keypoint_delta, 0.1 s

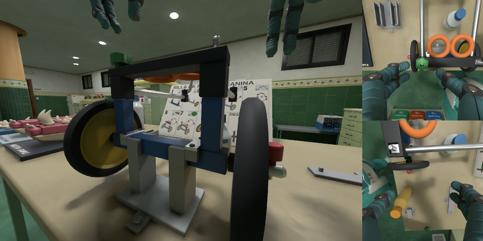R 134 -93 160, -1 100 0, 46 0 89, 102, tips 0 -60 145, 12 59 147, -12 59 147. L -103 -147 232, 3 99 12, 85 4 -52, 47, tips 0 33 146, 12 -31 147, -12 -31 146. Base. Head -8 9. Camera 1075, 0 15 99, 100 0 0

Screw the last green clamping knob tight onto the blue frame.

R500500500t500500500i500501500m500500500 L497490493509499510501497514t500500500i500500500m500500500 B500500500
